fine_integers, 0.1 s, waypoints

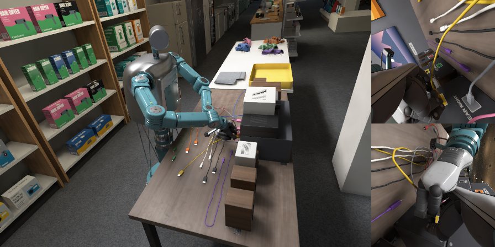R 601 -235 106, 62 -1 -78, -6 100 -6, 6, tips 16 33 107, 18 62 109, 7 45 62. L 580 -240 109, 94 -6 -35, 7 100 0, 0, tips 16 -36 106, 19 -53 109, 7 -45 62. Base. Camera 740 -1224 830, -34 78 -52, 94 33 -12
60066,-23462,10553,-980,24677,-465,574,1589,3298,10665,1842,6200,10879,662,4544,6243,58028,-24005,10924,633,19266,-447,0,1630,-3625,10630,1890,-5348,10939,651,-4474,6239,0,0,0

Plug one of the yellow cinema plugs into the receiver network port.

60453,-23355,10502,-974,24706,-464,0,1949,5934,8736,2455,3399,8569,667,4454,6332,58469,-23906,10858,545,19196,-426,17,2171,-6351,8504,2595,-2569,8332,651,-4477,6229,40,-48,2
